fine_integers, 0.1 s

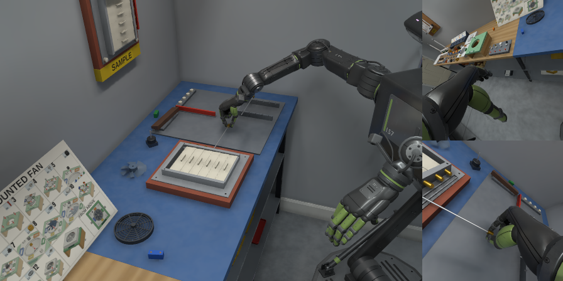R 437 -582 855, 1 6 -100, 75 -66 -3, 0, tips 15 35 124, 16 56 126, 7 43 69, -10 40 61, -20 38 55. L 441 250 1060, 0 0 -100, -100 0 0, 96, tips 15 12 123, 21 -106 124, 4 -106 125, -13 -107 122, -28 -104 102. Base. Camera 930 761 1744, -24 -79 -56, -95 31 -3
43715,-58158,85489,-28196,-12658,-573,5,1460,3490,12426,1594,5641,12579,653,4350,6909,-959,4021,6136,-2034,3813,5482,44090,25011,105959,22207,-22208,-49,9600,1506,1197,12309,2109,-10565,12424,399,-10619,12530,-1254,-10688,12155,-2813,-10438,10222,0,0,0

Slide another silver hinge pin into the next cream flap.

43962,-57975,85537,-28194,-12655,-578,0,1592,4679,12054,1788,4568,12221,652,4342,6853,-974,4040,6134,-1977,3804,5494,44100,25008,105957,22201,-22203,-43,9600,1506,1197,12309,2109,-10565,12424,399,-10619,12530,-1253,-10688,12155,-2813,-10438,10222,-2,-2,-2
